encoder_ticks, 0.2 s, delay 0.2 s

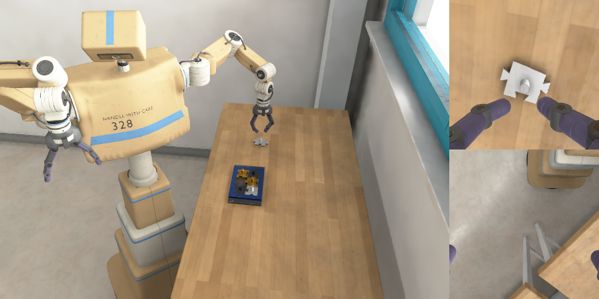R joints -25 146 60 112 -83 52 68, 303 -273 436, 0 0 -100, 0 100 0, 126, tips 0 -74 146, 0 74 147. L joints 86 129 -115 106 -62 -5 -51, 16 608 81, 1 -1 -100, 45 90 0, 25, tips 0 21 146, 0 -21 146. Torso joints 629. Base. Camera 1282 -319 1186, -68 39 -62, 50 86 -1
1767,3714,2732,3327,1109,2637,2819,126,0,-74,146,0,74,147,3026,3511,741,3257,1344,1996,1472,25,0,21,146,0,-21,146,629,0,0,2048

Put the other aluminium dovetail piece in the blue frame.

1767,3714,2732,3327,1109,2637,2819,126,0,-74,146,0,74,147,3033,3506,725,3252,1354,1991,1471,18,0,16,144,0,-14,144,629,0,0,2048
